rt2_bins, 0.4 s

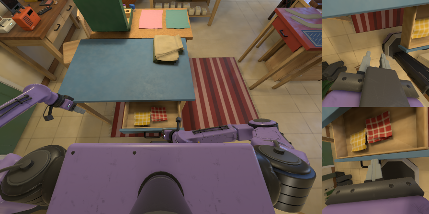R 249 -23 802, 39 39 -84, 10 -92 -38, 0. L 352 489 882, 0 -17 -98, -30 -94 17, 29. Base. Head 0 66. Camera 110 0 1486, 41 0 -91, 0 -100 0

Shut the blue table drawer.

0 111 117 96 131 92 122 254 128 128 128 128 128 128 175 128 128 128 128 128
